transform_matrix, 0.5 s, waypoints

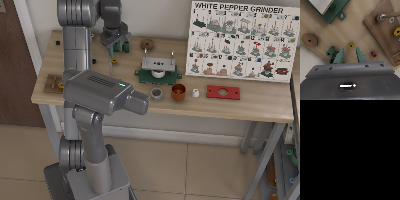R 523 -287 75, -1 0 -100, -41 91 0, 38. Base. Camera -630 86 1372, 54 -25 -80, -41 -91 1
matrix: -0.913 -0.408 -0.006 0.523 -0.408 0.913 -0.002 -0.287 0.007 0.001 -1.000 0.075; gripper: 0.038
base: 0.000 0.000 0.000

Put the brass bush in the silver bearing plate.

matrix: -0.961 -0.276 0.000 0.528 -0.276 0.961 0.006 -0.282 -0.002 0.006 -1.000 0.021
